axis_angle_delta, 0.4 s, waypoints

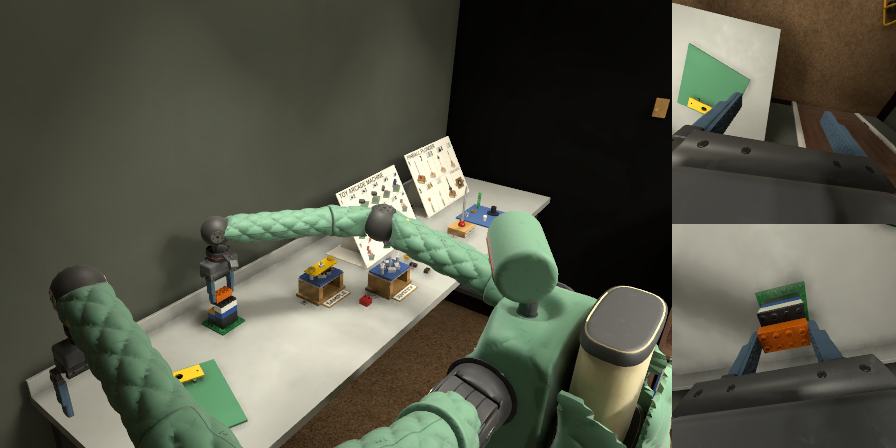R 920 147 112, 0 0 -100, -7 100 0, 62. L 564 696 317, 0 0 -100, 0 100 0, 110. Base. Camera -234 1013 1009, 57 -70 -43, -77 -64 2

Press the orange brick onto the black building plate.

right position: -0.2 0.0 -0.2; rotation: -0.25 -0.04 -0.97 0.5; gripper: 5.0
left position: 0.0 0.0 0.0
base: 0.0 0.0 0.0
